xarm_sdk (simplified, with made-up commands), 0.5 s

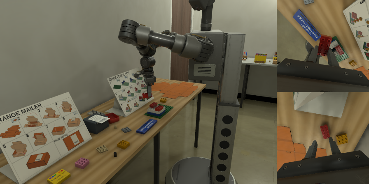R 529 -374 96, 0 0 -100, 99 10 0, 39. L 376 143 189, -3 -1 -100, 41 -91 0, 30. Base. Camera 79 1378 633, 27 -91 -32, -96 -28 -3
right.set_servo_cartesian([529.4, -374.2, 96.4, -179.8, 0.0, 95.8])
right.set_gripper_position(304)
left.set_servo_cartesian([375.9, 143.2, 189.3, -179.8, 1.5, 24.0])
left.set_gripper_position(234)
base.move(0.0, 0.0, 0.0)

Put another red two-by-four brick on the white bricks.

right.set_servo_cartesian([542.8, -379.4, 58.8, -180.3, 0.1, 98.4])
left.set_servo_cartesian([367.1, 87.4, 142.6, -179.9, 1.5, 1.2])
left.set_gripper_position(3)
